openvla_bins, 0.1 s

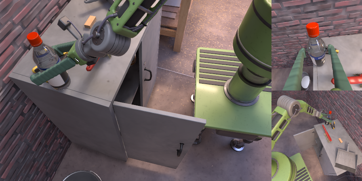R -304 -91 701, -76 11 64, 30 -82 49, 112. Camera 1550, -4 -53 -85

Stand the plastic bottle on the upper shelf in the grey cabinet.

128 128 128 128 128 128 205
